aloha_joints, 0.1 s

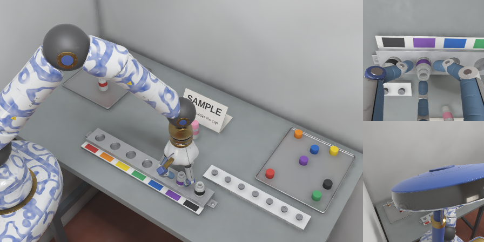R joints 42 37 -4 103 4 40 -108, 391 -329 58, 0 0 -100, 49 87 0, 39, tips 0 -28 146, 24 14 146, -24 13 146. Torso joints 576. Base. Camera -286 -795 1134, 57 39 -72, 56 -83 0
[0.728, 0.642, -0.072, 1.805, 0.067, 0.696, -1.892, 0.28, 0.000, -0.028, 0.146, 0.024, 0.014, 0.146, -0.024, 0.013, 0.146, 0.576, 0.000, 0.000, 0.000]

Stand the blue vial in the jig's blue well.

[0.702, 0.564, -0.075, 1.794, 0.056, 0.785, -1.860, 0.28, 0.000, -0.029, 0.146, 0.024, 0.014, 0.146, -0.025, 0.014, 0.146, 0.576, 0.000, 0.000, 0.000]
